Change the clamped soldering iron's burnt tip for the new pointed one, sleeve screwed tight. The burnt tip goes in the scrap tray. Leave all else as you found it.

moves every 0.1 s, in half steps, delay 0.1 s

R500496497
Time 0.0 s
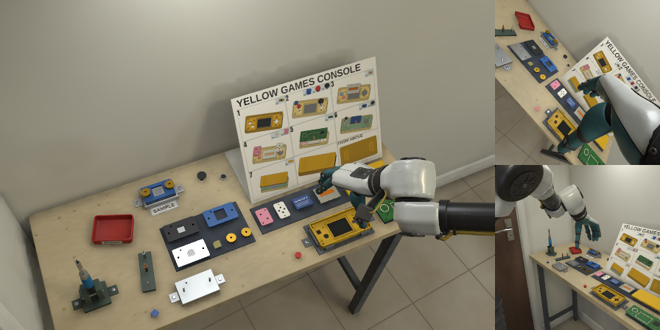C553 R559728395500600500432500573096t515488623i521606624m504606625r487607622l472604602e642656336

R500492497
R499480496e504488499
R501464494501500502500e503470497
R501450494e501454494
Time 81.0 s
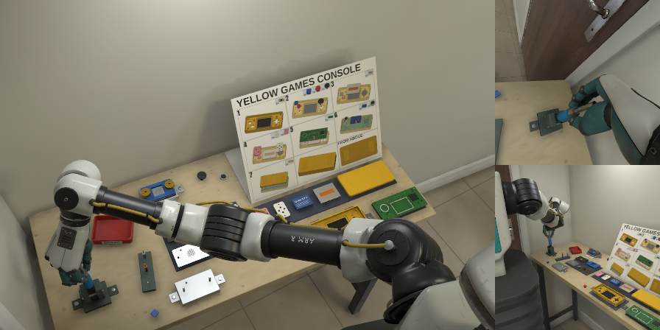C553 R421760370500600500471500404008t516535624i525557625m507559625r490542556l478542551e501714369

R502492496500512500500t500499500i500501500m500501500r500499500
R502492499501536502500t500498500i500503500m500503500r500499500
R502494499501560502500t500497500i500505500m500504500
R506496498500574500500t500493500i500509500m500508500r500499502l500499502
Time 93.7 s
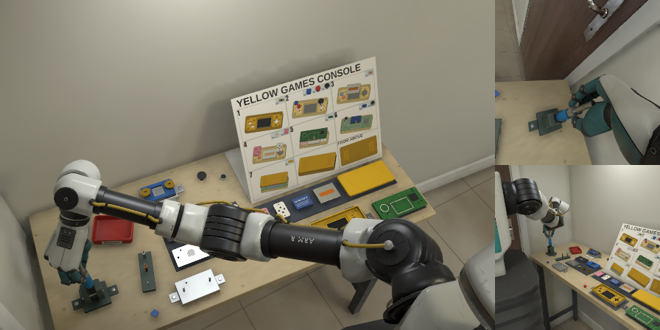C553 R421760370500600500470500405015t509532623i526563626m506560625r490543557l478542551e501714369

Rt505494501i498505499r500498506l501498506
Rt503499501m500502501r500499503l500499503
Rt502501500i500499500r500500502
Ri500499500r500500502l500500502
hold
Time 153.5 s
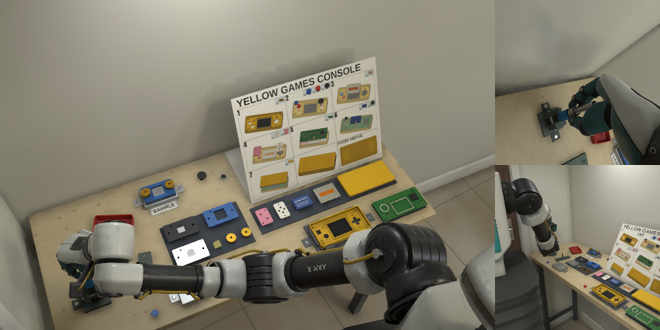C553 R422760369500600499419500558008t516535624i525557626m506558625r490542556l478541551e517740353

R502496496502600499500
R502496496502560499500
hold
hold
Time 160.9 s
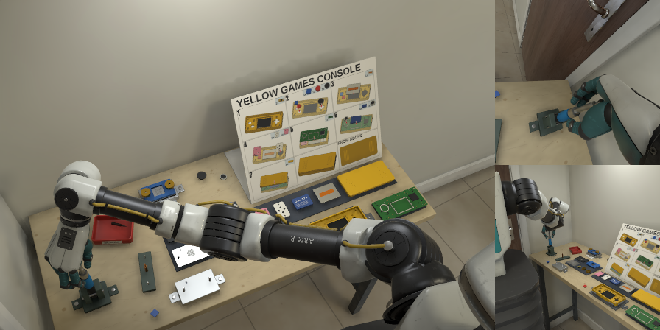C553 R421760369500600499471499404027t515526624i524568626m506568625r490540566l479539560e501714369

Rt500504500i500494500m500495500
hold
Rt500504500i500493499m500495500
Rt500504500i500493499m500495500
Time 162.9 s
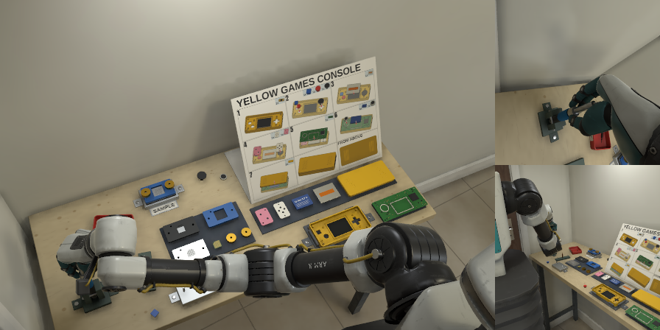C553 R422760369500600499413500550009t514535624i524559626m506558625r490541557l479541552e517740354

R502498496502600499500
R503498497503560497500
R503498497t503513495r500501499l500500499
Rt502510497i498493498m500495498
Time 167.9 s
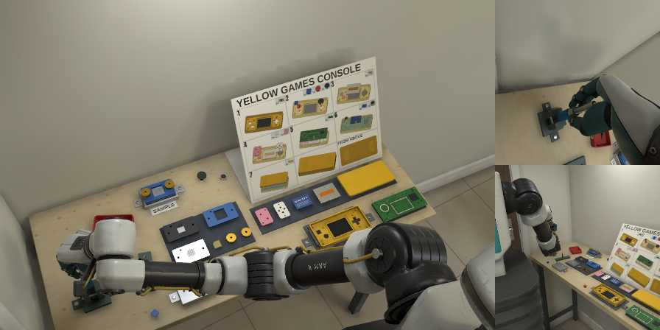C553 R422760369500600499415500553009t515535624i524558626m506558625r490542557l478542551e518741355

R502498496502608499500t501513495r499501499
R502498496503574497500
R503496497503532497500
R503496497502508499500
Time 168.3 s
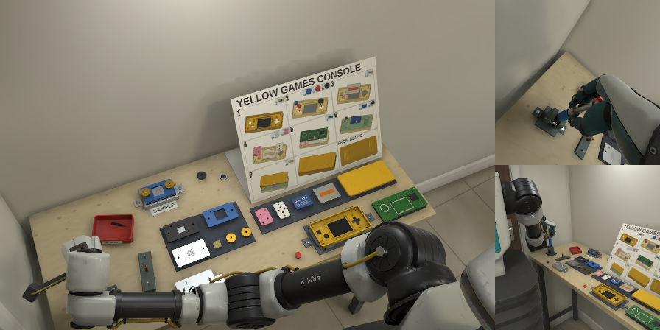C553 R422760369500600500453500588008t515535624i524558626m506558625r490543556l478542551e511736344

Rt500508498i498493498m500497499
hold
R503496497500498500500t500505499i499496499m500498500
R503498497500494500500t500501500i500499500m500499500
R503498497500474500500t500498500i500502500m500502500
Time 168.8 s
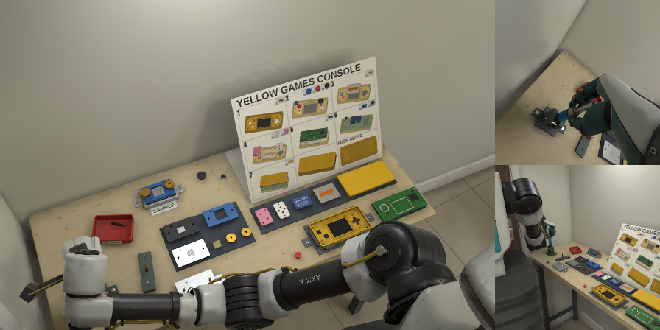C553 R422760369500600500453500588010t515534624i524558626m506558625r490543556l478542551e511736344

R504498499500436500500t500496499i500504499m500504499
R503498500500404500500t500493499i500509499m500508499r500499502l500499501
R503496500500392500500t500495500i500509499m500508500r500500504l500499503
R503494500498388501500i499505500r500499503l500499503
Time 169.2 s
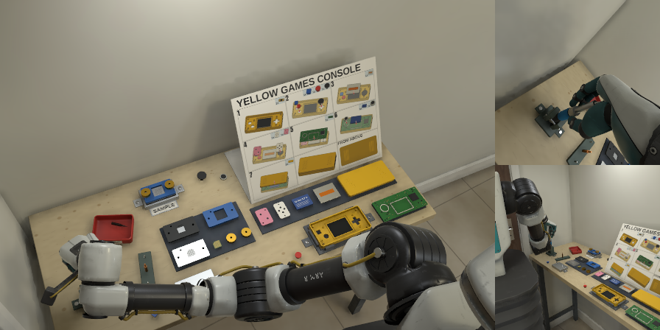C553 R422761369501600500418500557021t515529623i524565625m506564624r490542557l478541552e518741356

R502494499498388501500t500499501m501502501r500498506l501499506
R502494499498390501500i500499500
R502494499498392501500i500499500r500499505l501499504
R500492500498394501500l500500502
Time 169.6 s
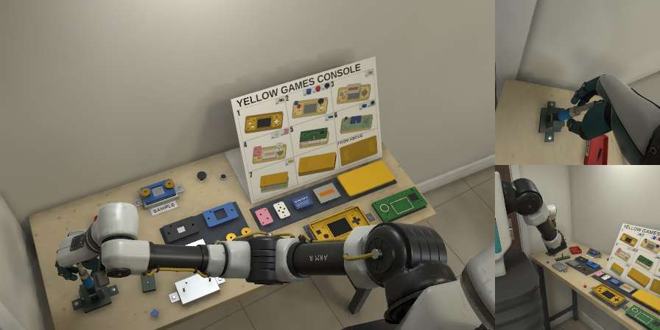C553 R422761369501600501401501483026t515527624i524568625m506568625r490540564l479540558e521736373

R500492500498396501500l500500501
R500492500497402500500r500500501
R502494499497414500500
R502492499498426501500
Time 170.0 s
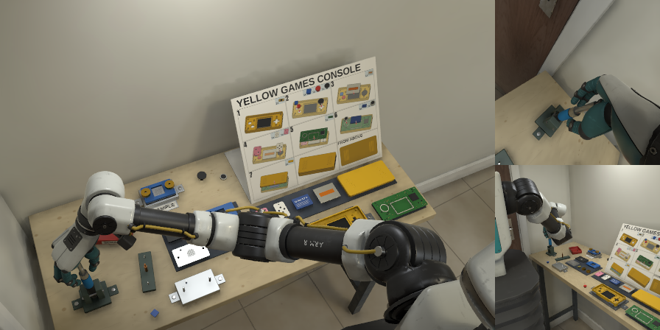C553 R422761370501600501435501424026t515527624i524567625m507568626r490540566l478539559e510724374

R502494499498434501500
R503494497500452500500
R505494496500478500500
hold
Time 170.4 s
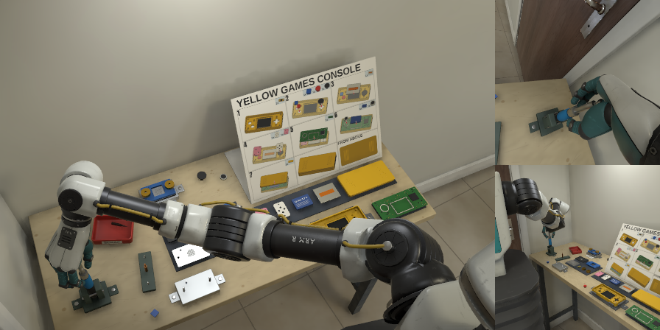C553 R421760369500600500470500405026t515527624i524567625m507568626r490540566l478539559e501714369

hold
hold
Rt500505500i500496500m500494500
hold
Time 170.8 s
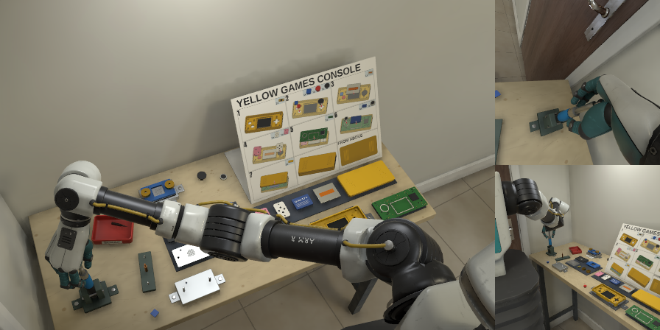C553 R421760370500600500470500405026t515527624i524567625m507568626r490540566l478539559e501714369

Rt500505500i500496500m500494500
Rt500504500i500496500m500494500
Rt500504500i500496500m500494500
Rt500499500i500495500m500494500
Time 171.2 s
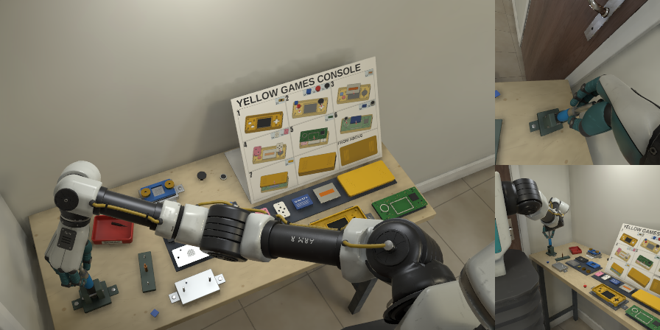C553 R421760369500600500470500405014t515532625i524562625m507560626r490540566l478539559e501714369

R504496499500508500500t500499500i500495500m500499499
R504496499500530500500t501504499i500499500m499497499
R506498501501552502500t501512497i499499499m499495498r500500499l501500499
R506498501501564502500t502517495i499496498m499492497r500500497l501500497
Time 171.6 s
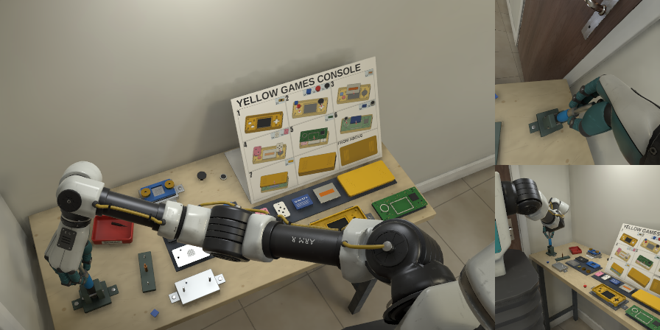C553 R421760369500600500458500409012t515532625i524559626m506558626r490540566l478539559e506721373

R504498499500578500500t502517494i499493497m500491495
R505498496500592500500t502515495i499492497r500500497
R505496496500602500500t501514495r500500497l500500498
R505496496500606500500l500500498
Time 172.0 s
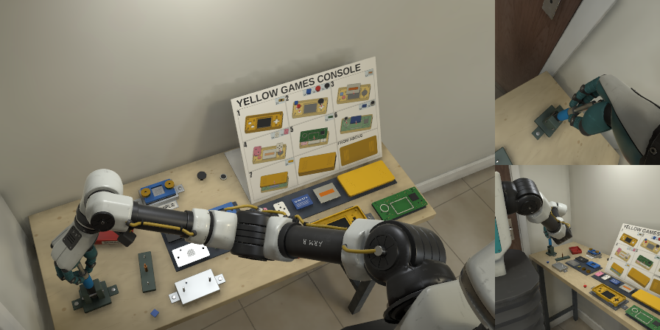C553 R422760370500600501416501446009t515535624i524560625m507558626r490540562l479539556e519733376

R503498495500608500500m499490496r500500497l500501498
R503498495500612500500
R502498496500612500500r500501497l500501498
R502498496502614499500
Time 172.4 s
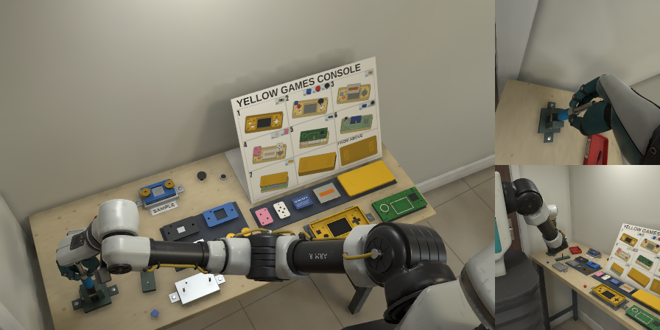C553 R422760369500600499402500519009t515535624i524560625m506558626r490540559l479540554e520741362

R502498496502612499500
R502498496502612499500m500491496r500501498l500501498
R502496496502588499500
R502496496503548497500
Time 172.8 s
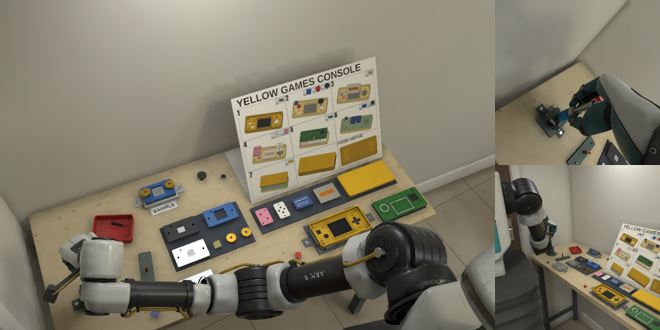C553 R422761369499600499443501582009t515535624i524559625m507557626r490541557l478541552e512737346

Ri498493498r500502499
R503496497502502499500
Rt501513496i498494498m499493496
Rt501508498i499496499m499495498
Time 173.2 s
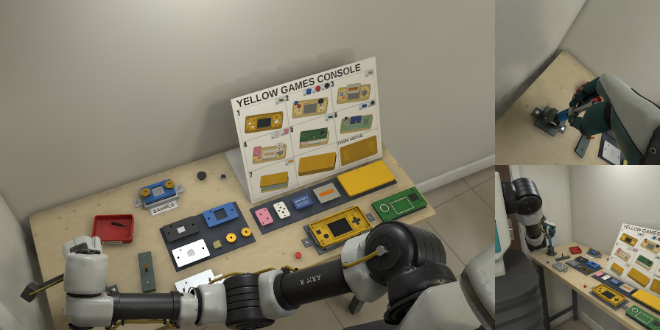C553 R422760369500600500453500588009t515535624i524559625m507557626r490543556l478542551e511736344

R502498496500496500500t500503499i500499499m500498499
R503498497500486500500t500499500i500501500m501501500r500499500
R502498499500452500500t500497500i500503500m501503500
R502498499500416500500t500495500i500505500m500505500
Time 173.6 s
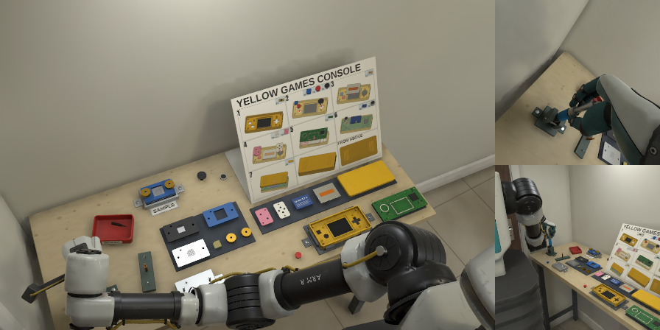C553 R422761369500600500447500585012t515533624i524561625m507559626r490542556l478542551e513738346

R503496500500394500500t500492500i500507500m500510499r500500503l500498504
R503494500498388501500t500495500i500504500m499510499r500499504l500499503
R503494500498388501500m499505500r500499507l501498506
R503494500498390501500m499500500
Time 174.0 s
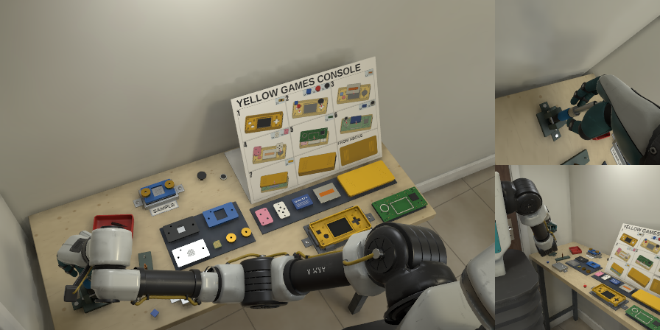C553 R422761369500600500404500529027t515526624i524567625m506569625r490541559l478540554e521740363

R502494499498390501500m500498500l500500503
R502494499498394501500r500500502l500500502
R502494499498396501500r500500502l500500502
R501494502498400501500
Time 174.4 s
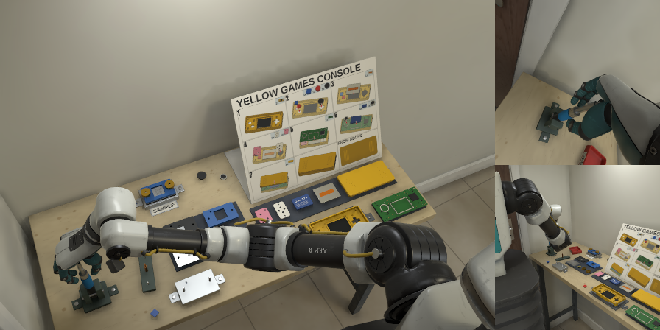C553 R422761369500600501411501455026t515526624i524567625m506568625r490541564l478539558e518732376

R501494502497410500500r500500502
R501494502499422498500
R502494499500432500500
R503494497500444500500
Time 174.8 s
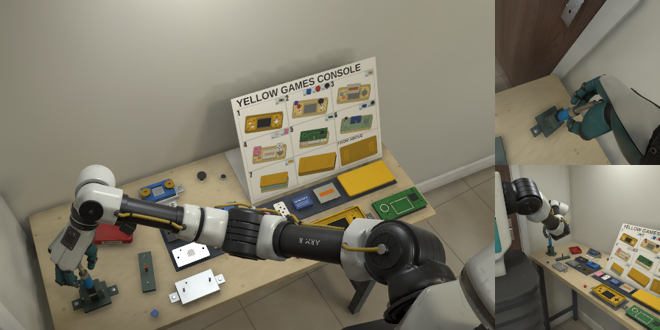C553 R421761370500600500452500412026t515526624i524567625m506568625r490541566l478539559e505719372

R505494496500466500500
hold
hold
hold
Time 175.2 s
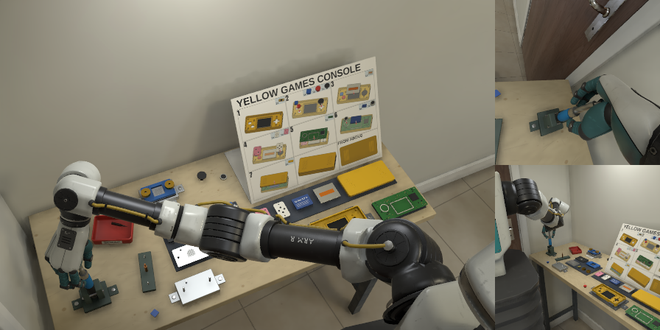C553 R421761370500600500471500404026t515526624i524567625m506568625r490541566l478539559e500714369

Rt500503500i500497500m500497500
Rt500504500i500496500m500496500
Rt500504500i500496500m500496500
Rt500504500i500496500m500495500
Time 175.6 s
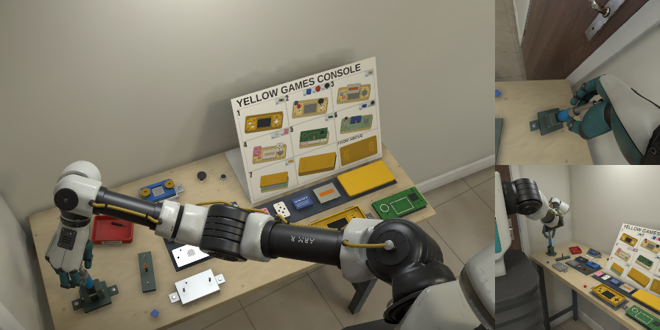C553 R421761370500600500471500404020t515529624i524564625m506565625r490541566l478539559e500714369

Rt500503500i500496500m500495500
Rt500503500i500495500m500495500
Rt500504500i500495500m500495500
Rt500504500i499500500m500498500
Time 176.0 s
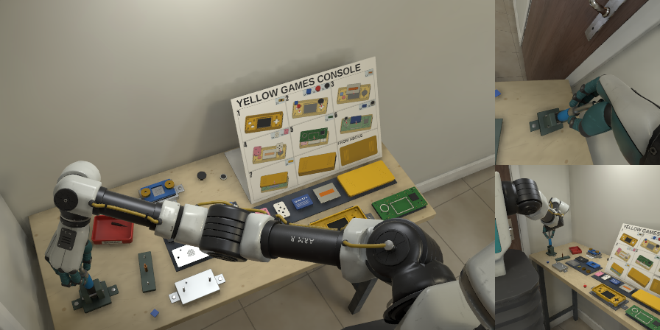C553 R421761369500600500471500404011t515533625i525559626m506559626r490541566l478539559e500714369

Rt500504499i499498499m500498499r500500499
Rt501509497i498495498m500496498r500500497l501500498
R504496499500502500500t501510497i499493498
R504496499501522502500t501510497i499492498m500494498r500500497l501500497
R504496499501546502500i499493498m500494497r499500497
R504496499500562500500t501511497l500500498
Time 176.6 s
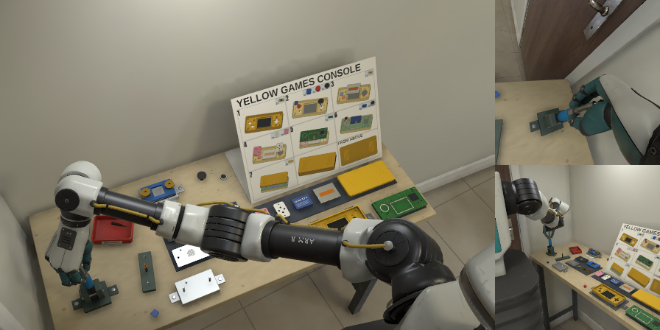C553 R421761370500600501462501408010t515534624i524559626m506558625r491541563l479539557e505720372

R504496499498572501500t502513496i498493498m499493497r500500497l500500498
R503496497500586500500t502514495i498492497l500500498
R503496497500596500500m499492497r500501497l500501498
R503496497500604500500i498491497r500501497l500501498
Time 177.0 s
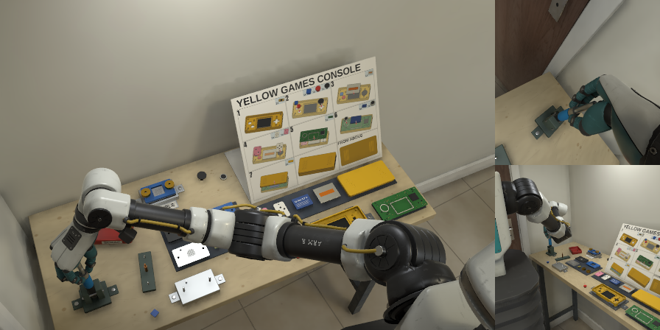C553 R422761370501600500420501441009t515535624i524559626m506558625r490541560l479539554e518731376

R503496497501606502500l500501498
R502496496501610502500
R502496496500612500500r499501499l500501499
R503496497500614500500
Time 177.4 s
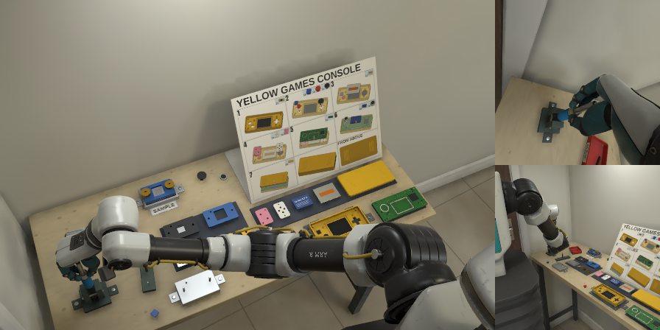C553 R422761369500600500401500511009t515535624i524558626m506558625r490541557l478541552e521740364

R503498497502614499500
R503498497502614499500
R502496496502604499500
R502496496502564499500
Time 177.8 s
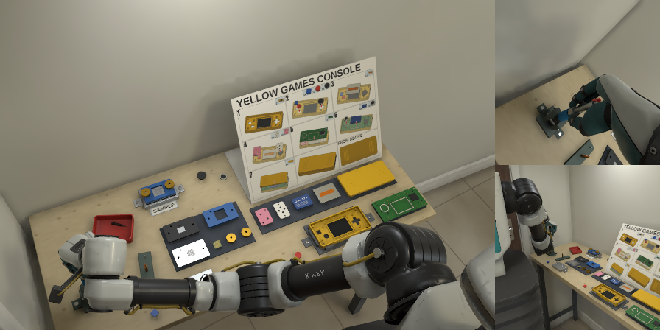C553 R422761369499600499437500578008t515535624i524558626m506557625r490542557l478541552e513738346

R503496497502526499500
hold
Rt500510497i499494498m500496498r500501499l500500499
Rt500509497
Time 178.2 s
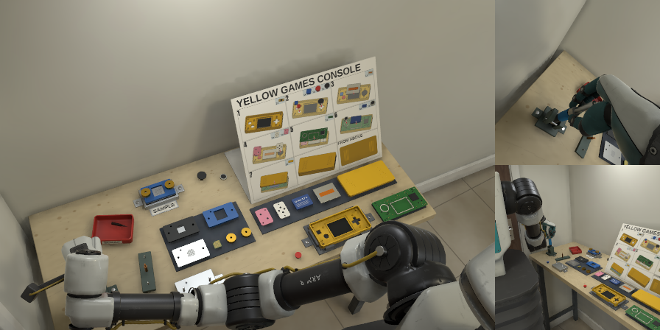C553 R422761369499600500453500588009t515535624i524558626m505558625r490543556l478542551e511736344

R503496497499498498500t500504499i499497499m500498499
R503496497500494500500t500499500i499500500m500499500r500499501l500500501
R503496497500466500500t500498500i500502500m500502500
R504498499500428500500t500496500i500504500m500504500
R503498500500400500500t500492500i500508500m500509500r500500502l501499502
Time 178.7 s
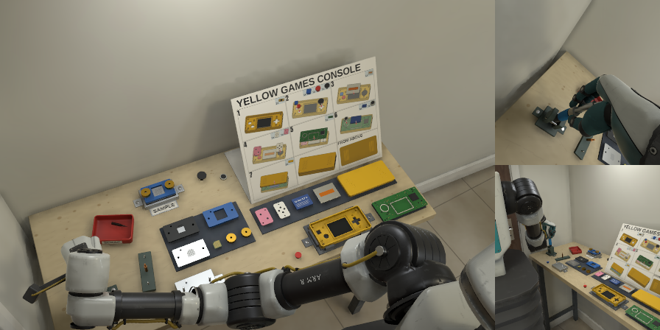C553 R422761369500600500440500580013t515533624i524561626m505559625r490542557l477542552e514739348

R503496500500390500500t500494500i500508499m501510499r500498503l501499503
R502494499500388500500i500504499m501506499r500499506l501498505
R502494499498388501500m501501500r500500504l500500503
R502494499498390501500i500499500r500500502l500500503
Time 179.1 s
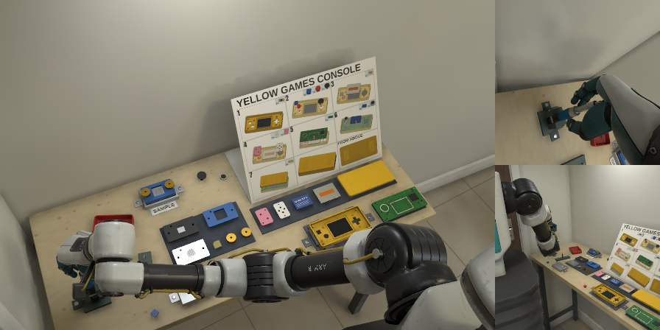C553 R422761369501600501401501517027t515526624i524568625m506569625r490540562l478540556e521739366

R503494500498392501500r500500502
R501494502498394501500r500500502
R501494502497398500500r500500502l501500501
R500494500497404500500r500500502
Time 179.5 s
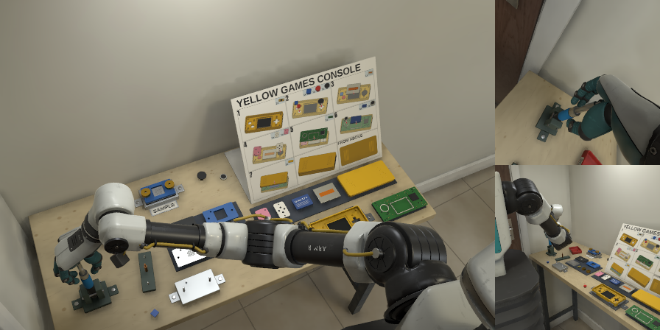C553 R422761369500600501416501445027t515526624i524567625m507568625r490541564l478540558e516730376

R502494499497418500500
R502494499498430501500l500499501
R503494497500438500500
R503494497500458500500
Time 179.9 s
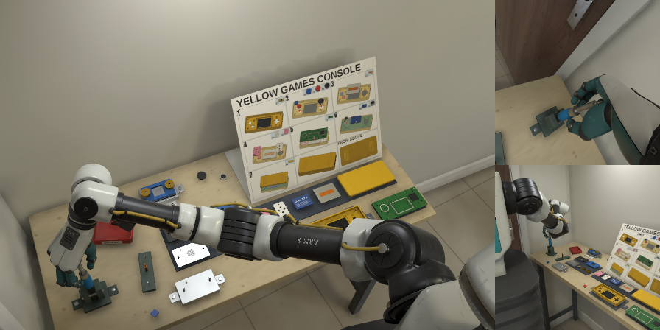C553 R421761370500600500458500409027t515526624i524567625m507568625r490541566l478539559e503717371

R505494496500480500500
hold
hold
hold
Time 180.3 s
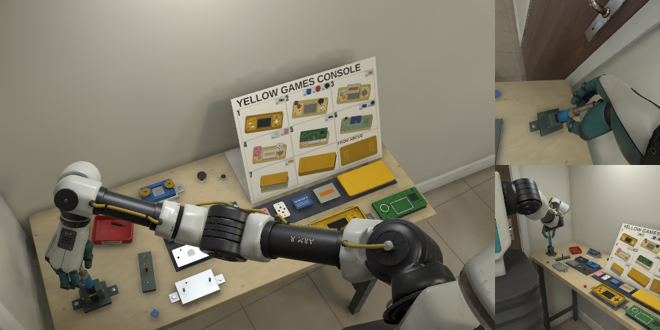C553 R421761369500600500471500404027t515526624i524567625m507568625r490541566l478539559e501714369

Rt500504500i500496500m500495500
hold
Ri500496500m500495500
Rt500503500i500496500m500495500
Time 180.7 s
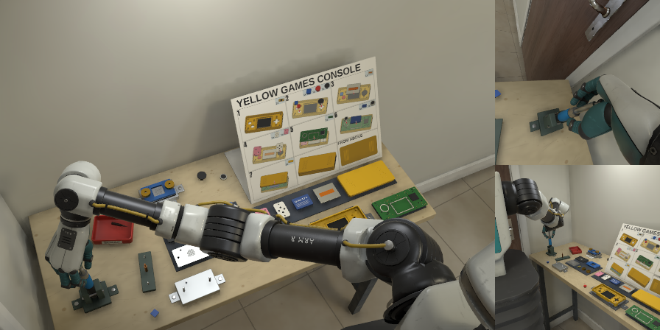C553 R421761369500600500471500404019t515529624i524564625m507563625r490541566l478539559e501714369

Rt500503500i500496500m500495500
Rt500503500i500496500m500495500
Rt500503500i500496500m500499500
Rt500499500i500495500
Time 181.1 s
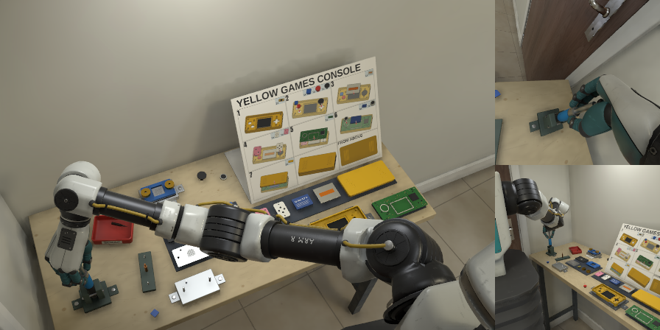C553 R421760369500600500471500404012t515532624i524559625m507559626r490541566l478539559e501714369

R503496500500512500500t500504499i499499499m499496498
R503496500500536500500t501509497i499497498m499494497r500500497l501501498
R506498501501556502500t501511497m500494498
R506496498501568502500t501511497i499494498r500500497l501501497
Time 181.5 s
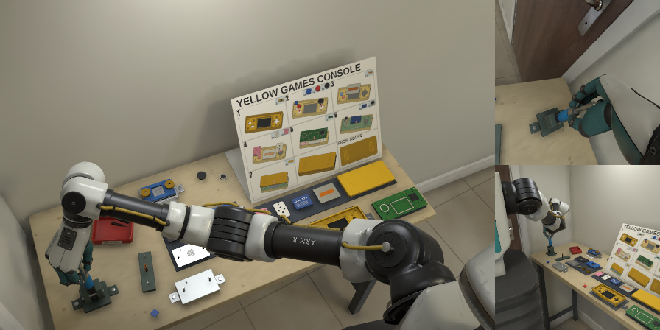C553 R421761370500600500451500413010t515534624i524559625m506558625r490541564l479540558e507721373

R506496498500580500500t501511497m500494498r500500497
R505498496500594500500t501512496i498493498m499492496l500500498
R505498496500602500500r500500497l500500498
R505498496500606500500l500500498
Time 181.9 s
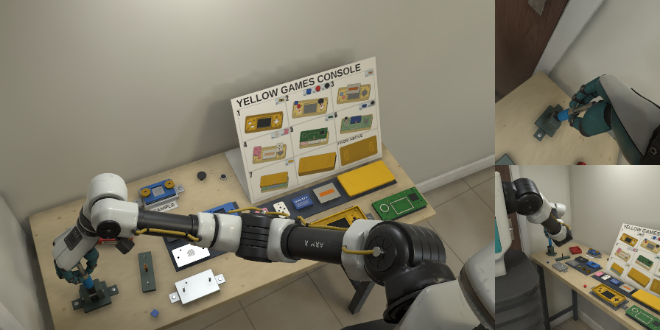C553 R422761369500600500409501458009t515535623i524559625m506558625r490541561l479540555e519733375

R503498497500608500500r500501497l500501498
R502498496500612500500
R502498496500612500500i499492497r500501498l500501498
R502498496502612499500
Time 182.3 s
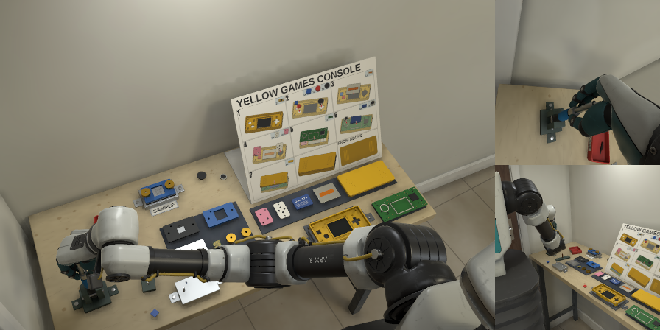C553 R422761369500600499405500532009t515535623i524559625m506558625r490541558l478541553e520741361

R503498497503614497500r500501498l500501498
R502498496503612497500
R502496496502582499500
R503496497502540499500
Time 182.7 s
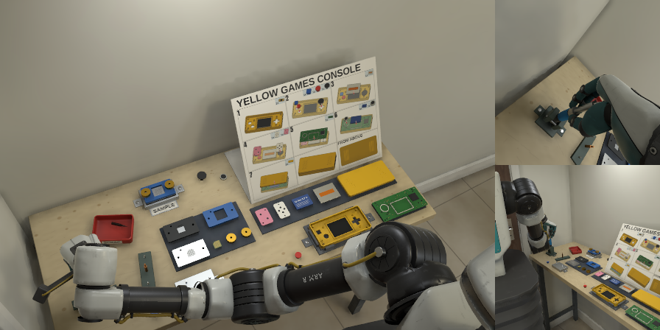C553 R422761369499600499449500586009t515534623i524558625m506557625r490542556l478542551e512737345

hold
R503496497502502499500t501509497i498496498m500495498r500501500
Rt501508498i499496499m500496499
hold
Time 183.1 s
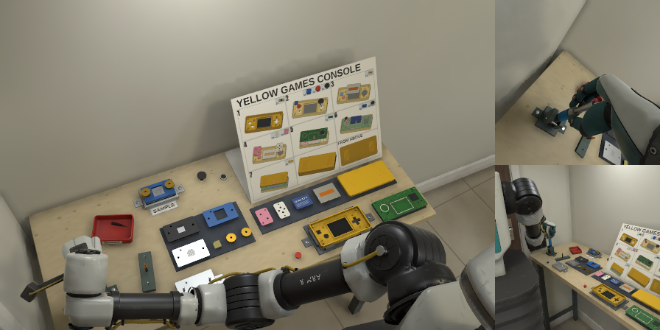C553 R422761369500600500454500589009t515534624i524559625m506558625r490543556l478542551e511736344

R503496497500498500500t500505499i499497499m500497499
R503498497500494500500t500501499i499499499m500499499
R502498499500480500500t500498500i500501500m500501500
R502498499500444500500t500496500i500503500m500503500
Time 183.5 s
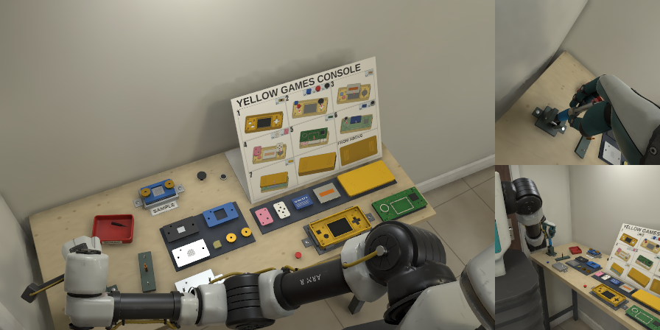C553 R422761369500600500448500586011t515533624i524560625m506558625r490543556l478542551e512737345

R504498499500410500500t500494500i500506500m500508500r500499501l500500501
R504496499500392500500t500494500i500506500m500509499r500498503l500498503
R503494500500388500500t500497501m501507500r500497504l501498505
R503494500498390501500m501503500r500499506l500499503
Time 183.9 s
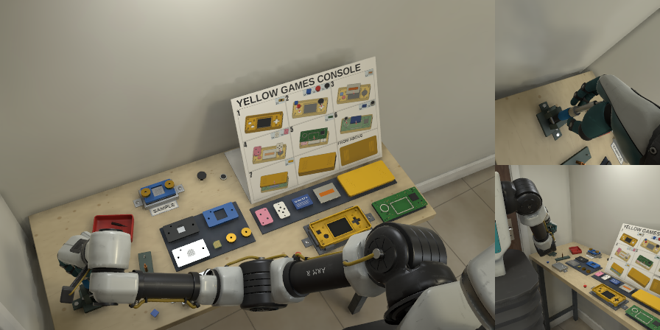C553 R422761369501600501406501534025t515527624i524566625m506567625r490541559l478540554e520741359

R503494500498390501500i500501500l501498503
R502494499498392501500t500499500m500499500r500499503l501498503
R500494500498392501500r500500502l501499504
R500494500498396501500r500500502
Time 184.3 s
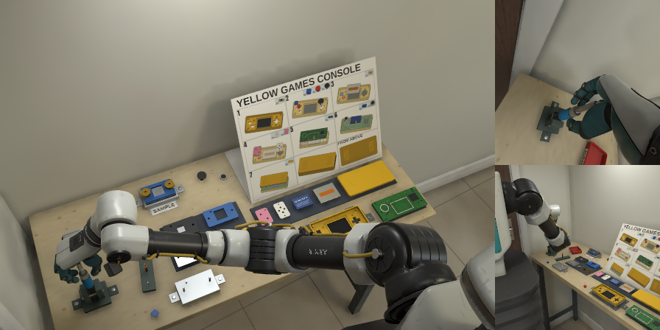C553 R422761369501600501408501460026t515526625i524567625m506568625r490540564l479538558e519734374

R501492502497400500500
R502492499497414500500r500500502
R502494499498426501500
R502496499498432501500
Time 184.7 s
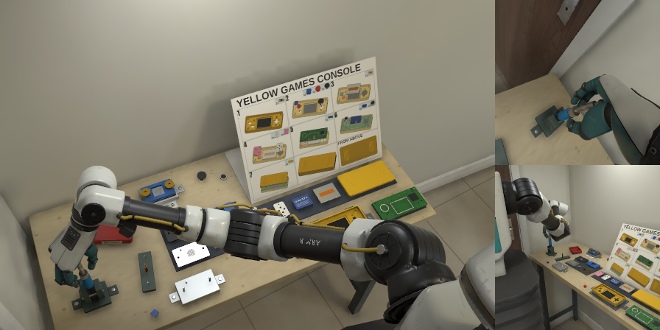C553 R421761370500600500449500414026t515526624i524567625m506567625r490540566l479539559e508722373

R503494497500448500500
R505492496500472500500
hold
hold
